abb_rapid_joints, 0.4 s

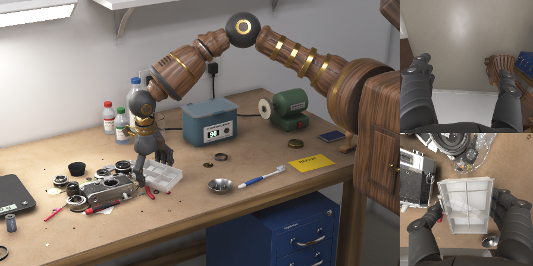R joints -48 138 76 -40 60 -32, 539 -566 838, -14 -8 -99, -90 -41 15, 84, tips 0 -53 145, 23 49 147, 0 49 147, -23 49 146. L joints 4 118 86 -63 96 -93, 426 601 1079, 0 0 -100, 0 -100 0, 126, tips 0 76 145, 23 -74 147, 0 -74 147, -23 -74 147. Torso joints 583. Camera 1300 992 1760, -46 -78 -42, -86 51 -1
T_ROB_R: MoveAbsJ [-47.8,138.5,76.1,-40.4,60.2,-32.2], vmax, fine, tool0;
T_ROB_R: g_MoveTo 84.2;
T_ROB_R: Set_thumb [0.0,-53.0,145.4];
T_ROB_R: Set_index [23.0,49.1,146.7];
T_ROB_R: Set_middle [0.0,48.9,146.5];
T_ROB_R: Set_ring [-23.0,48.8,146.3];
T_ROB_L: MoveAbsJ [4.1,117.8,86.4,-62.5,95.8,-93.4], vmax, fine, tool0;
T_ROB_L: g_MoveTo 126.1;
T_ROB_L: Set_thumb [0.0,75.8,144.9];
T_ROB_L: Set_index [23.0,-74.1,146.5];
T_ROB_L: Set_middle [0.0,-74.1,146.5];
T_ROB_L: Set_ring [-23.0,-74.1,146.5];
Set_torso [582.8];

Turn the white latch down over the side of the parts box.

T_ROB_R: MoveAbsJ [-51.2,140.9,72.9,-38.3,62.8,-33.2], vmax, fine, tool0;
T_ROB_R: g_MoveTo 69.5;
T_ROB_R: Set_thumb [0.0,-27.8,143.5];
T_ROB_R: Set_index [23.0,36.4,146.1];
T_ROB_R: Set_middle [0.0,35.2,145.9];
T_ROB_R: Set_ring [-23.0,35.1,146.4];
T_ROB_L: MoveAbsJ [4.2,117.7,86.5,-62.6,95.9,-93.2], vmax, fine, tool0;
